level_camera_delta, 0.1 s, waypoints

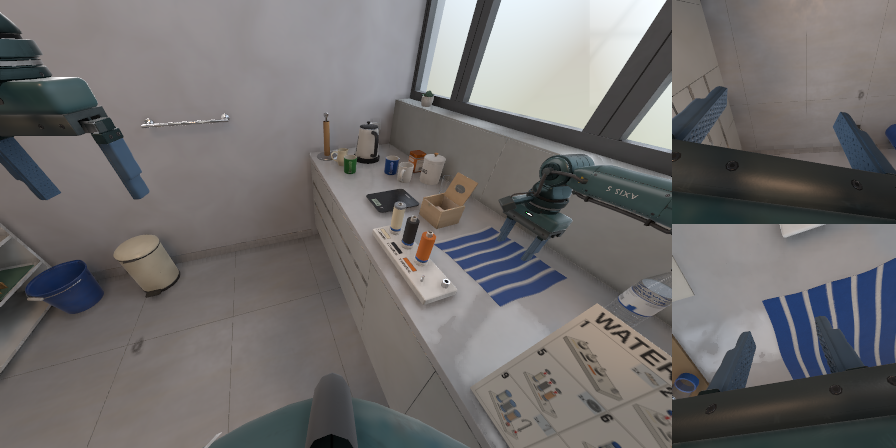R 459 400 420, 0 100 0, -28 0 96, 63. L -321 143 260, 0 100 0, -100 0 -1, 110. Base. Camera 606, 0 62 79, 100 0 0

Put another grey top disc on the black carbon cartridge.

R498502503499499500500 L499501503500500500500 B473499470
